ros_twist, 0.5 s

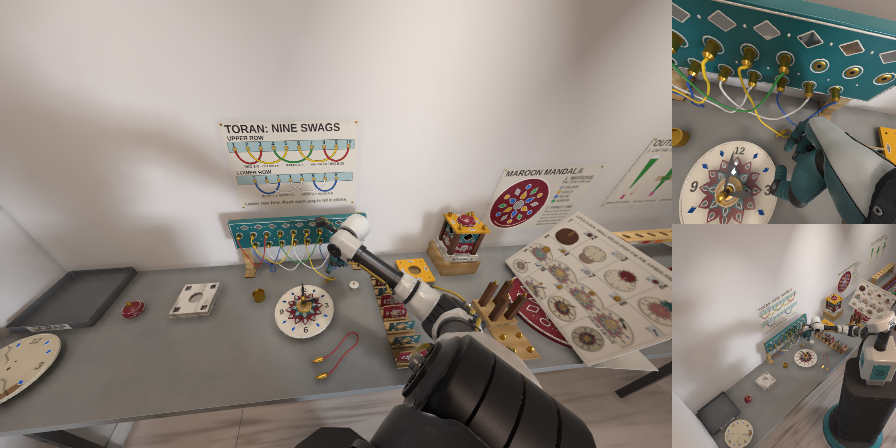R 455 -431 138, 6 51 -86, 55 -74 -39, 12, tips 18 28 107, 18 66 108, 6 43 74, -10 40 66, -21 39 60. Base. Head -45 35. Camera 56 -68 717, 58 -58 -58, -71 -71 0

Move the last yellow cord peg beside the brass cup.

twist: {linear: {x: -0.016, y: -0.012, z: -0.056}, angular: {x: -0.25, y: -0.18, z: 0.91}}
gripper: {position: 0.012}
thumb: {thumb_x: 0.000, thumb_y: 0.000, thumb_z: 0.000}
index: {index_x: 0.000, index_y: 0.000, index_z: 0.000}
middle: {middle_x: 0.000, middle_y: 0.000, middle_z: 0.000}
ring: {ring_x: 0.000, ring_y: 0.000, ring_z: 0.000}
little: {little_x: 0.000, little_y: 0.000, little_z: 0.000}
cmd_vel: {linear: {x: 0.000, y: 0.000}, angular: {z: 0.000}}
head: {pan: 0.00, tilt: 0.00}
